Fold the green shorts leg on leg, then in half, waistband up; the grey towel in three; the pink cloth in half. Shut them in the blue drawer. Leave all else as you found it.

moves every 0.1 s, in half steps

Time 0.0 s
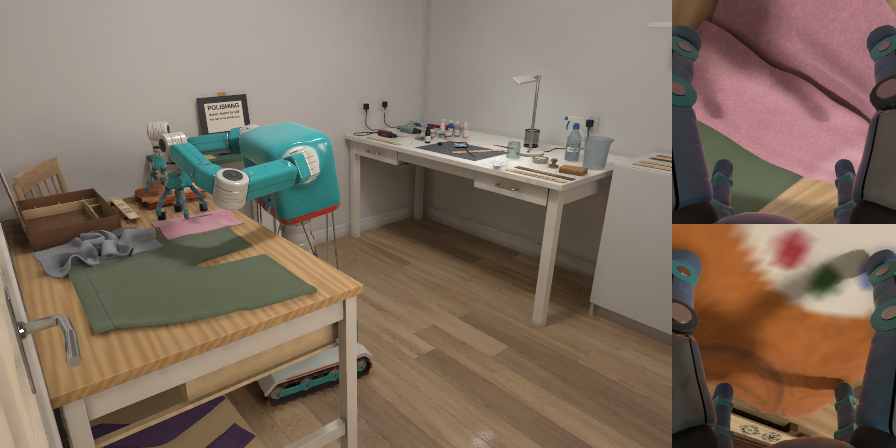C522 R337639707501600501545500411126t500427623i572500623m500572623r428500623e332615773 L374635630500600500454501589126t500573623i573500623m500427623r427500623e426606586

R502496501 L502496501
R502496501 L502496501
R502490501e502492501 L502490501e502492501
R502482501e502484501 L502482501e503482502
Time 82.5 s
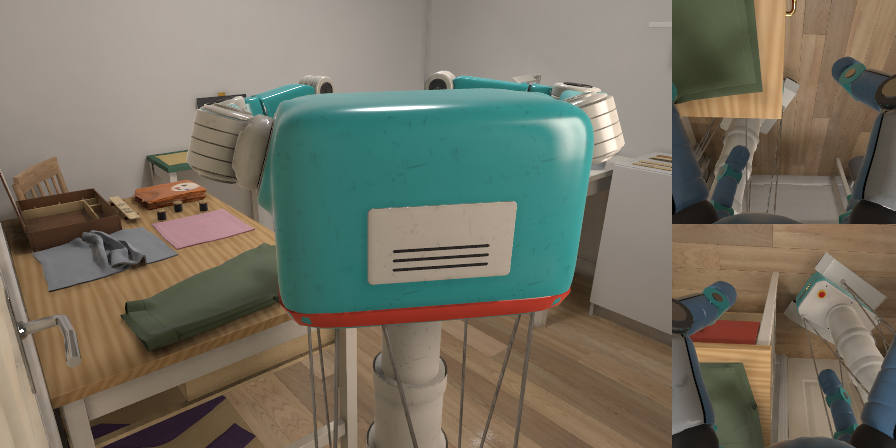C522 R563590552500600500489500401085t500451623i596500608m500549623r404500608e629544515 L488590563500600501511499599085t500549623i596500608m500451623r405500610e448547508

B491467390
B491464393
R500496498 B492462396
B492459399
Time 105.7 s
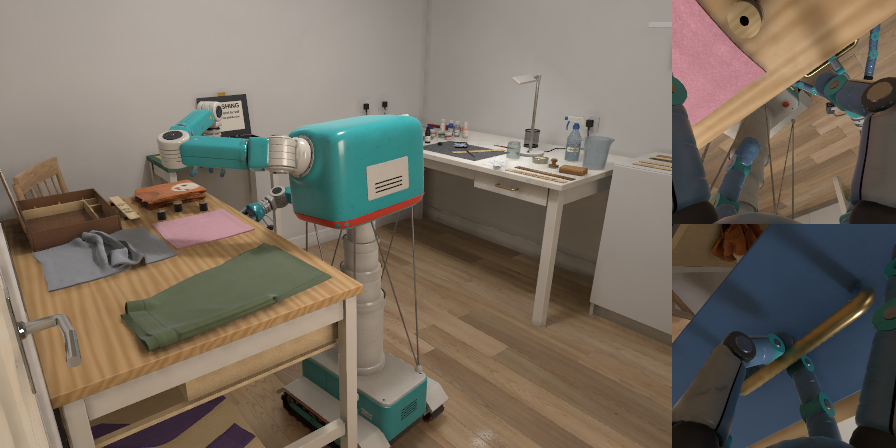C522 R400678703424534445472406480000t500499621i584500618m500504625r416500618e512641726 L391617682500600500431500573059t500537623i593500611m500464623r404500609e382582612

R538494526i500500499r504500502
R542494527r501500501
R546494529r501500500
R547494531i503500498r501500500
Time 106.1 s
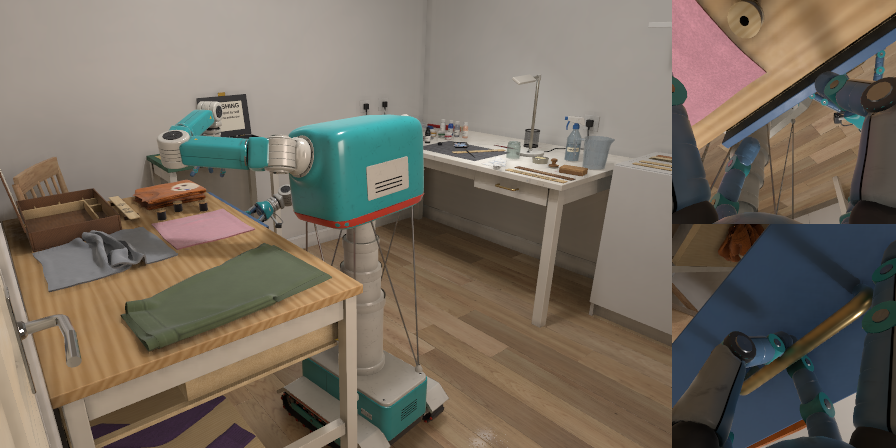C522 R408678709424534446472406480000t500499621i581500620m500504625r418500619e520645732 L391617682500600500431500573059t500537623i593500611m500464623r404500609e382582612

R547494531r500500499e547512533
R547494531r502500501e546508532
R549494532r504500502
R549494532r505500502
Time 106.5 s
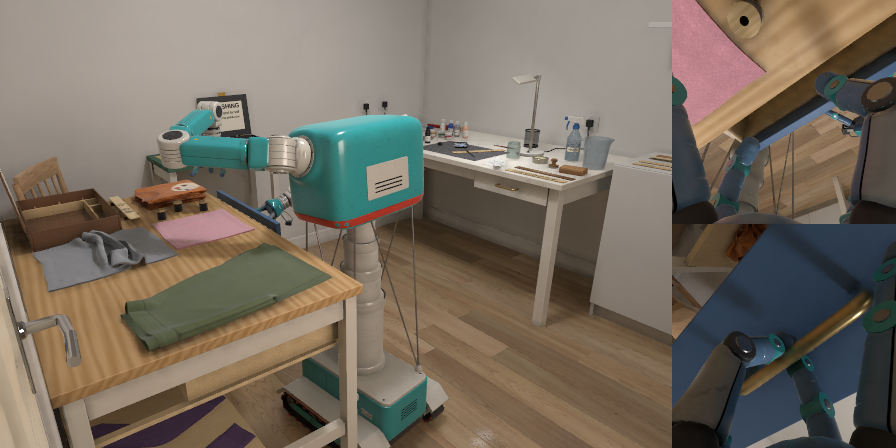C522 R418678715424534445472406480000t500499621i582500620m500504625r420500620e530648738 L391617682500600500431500573059t500537623i593500611m500464623r404500609e382582612

R549494532
R547494531
R546494529
R543494529
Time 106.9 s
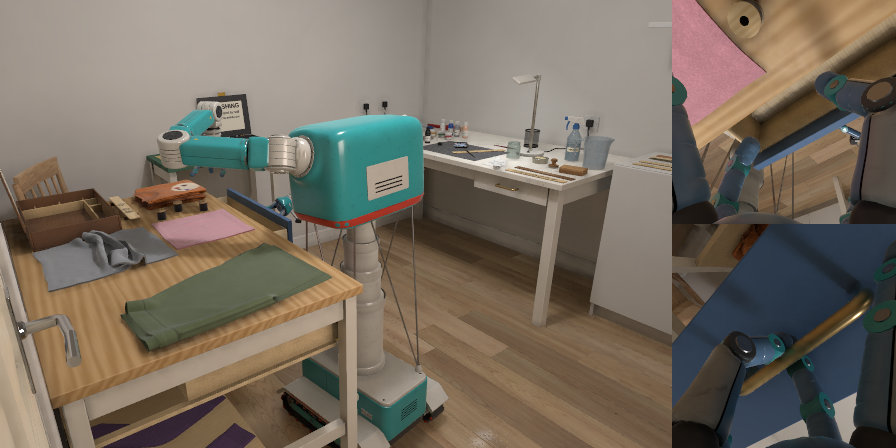C522 R426678721424534445472406480000t500499621i582500620m500504625r424500621e539649742 L391617682500600500431500573059t500537623i593500611m500464623r404500609e382582612

R542494527
R538494526
R535494523
R531494518
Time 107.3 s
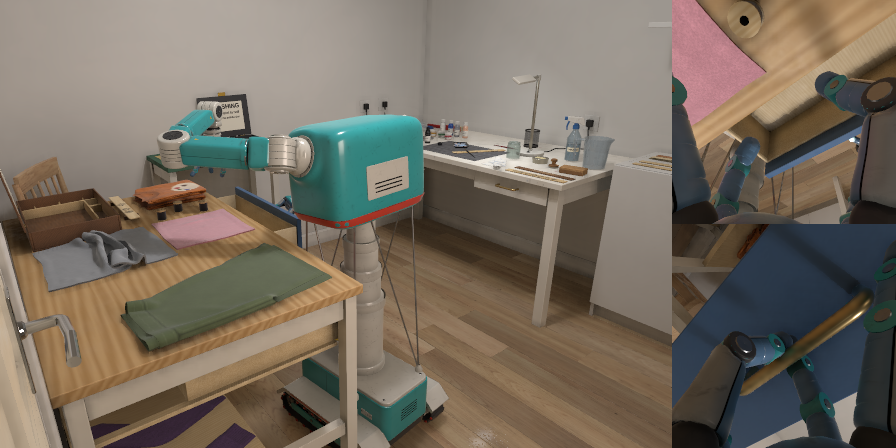C522 R435678727424534445472406480000t500499621i582500619m500504625r424500621e546650744 L391617682500600500431500573059t500537623i593500611m500464623r404500609e382582612

R527494516
R522494513
R518494511
R512494505
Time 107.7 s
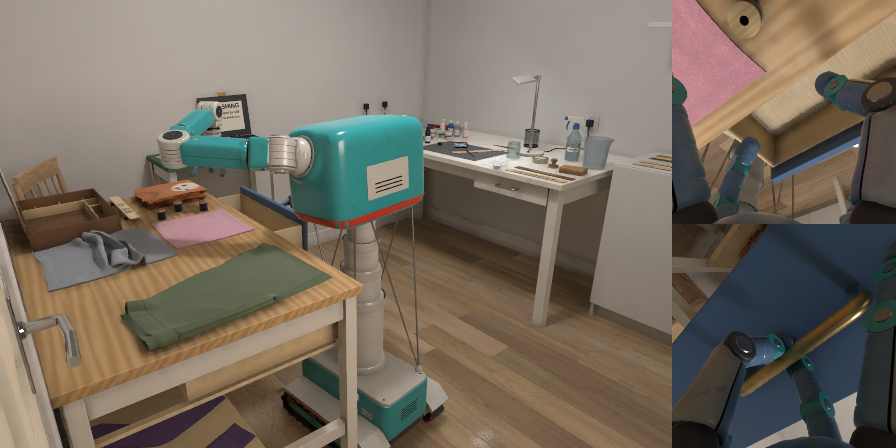C522 R439678730424534445472406480000t500499621i582500619m500504625r424500621e550650745 L392617682500600500431500573059t500537623i593500611m500464623r404500609e382582612

R507494502
hold
hold
R512494505
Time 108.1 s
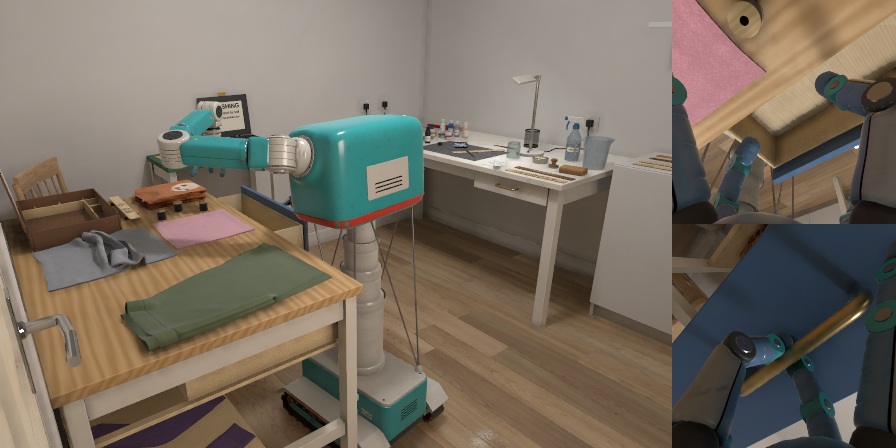C522 R439678731424534445472406480000t500499621i582500619m500504625r424500621e551650745 L391617682500600500431500573059t500537623i593500611m500464623r404500609e382582612

R522494513e520496512
R531494521
R535494523
R536494524
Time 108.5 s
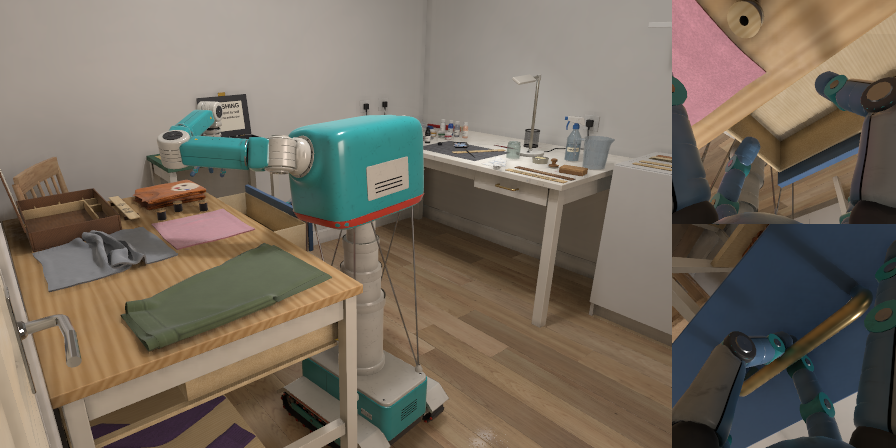C522 R445678735424534445472406480000t500499621i582500619m500504625r424500621e555649747 L391617682500600500431500573059t500537623i593500611m500464623r404500609e382582612

R536494524
R534494521
R527494516
R516494510
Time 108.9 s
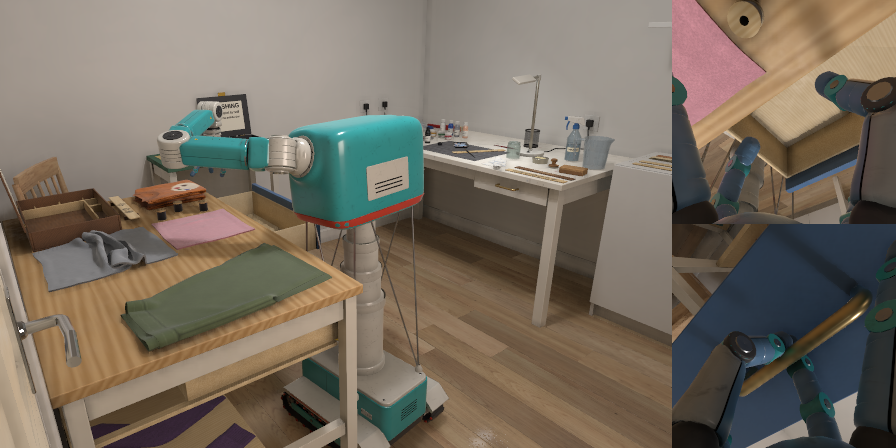C522 R451678739423534445472406480000t500499621i583500619m500504625r424500621e561649748 L391617682500600500431500573059t500537623i593500611m500464623r404500609e382582612

hold
hold
hold
R514494507
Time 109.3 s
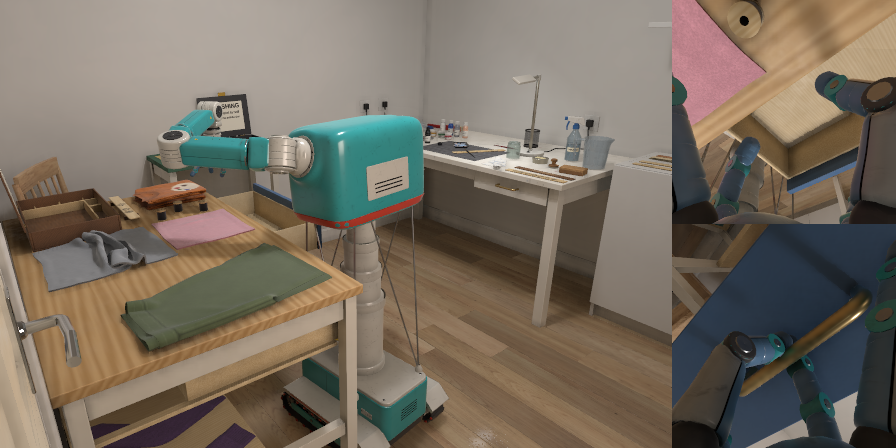C522 R452678740424534445472406480000t500499621i583500619m500504625r424500621e561649748 L391617682500600500431500573059t500537623i593500611m500464623r404500609e382582612

R522494513
R528494518
R526494515
R516494510
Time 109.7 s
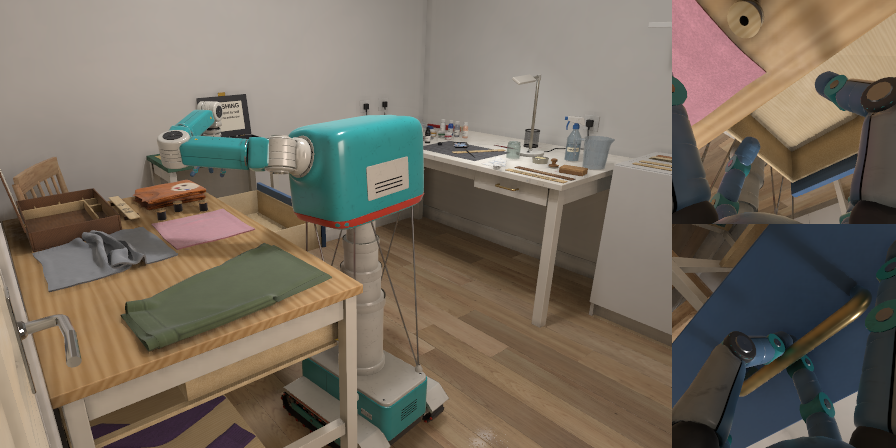C522 R456678743423534445472406481000t500499621i583500619m500504625r424500621e565649748 L391617682500600500431500573059t500537623i593500611m500464623r404500609e382582612

R508494503
hold
hold
R514494507
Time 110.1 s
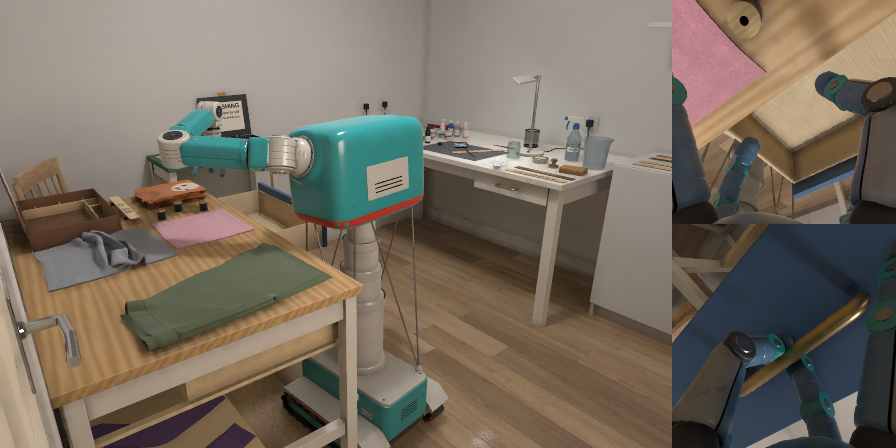C522 R457678743424534445472406480000t500499621i583500619m500504625r424500621e565648748 L391617682500600500431500573059t500537623i593500611m500464623r404500609e382582612

R522494513
R528494518
R524494516
R516494510
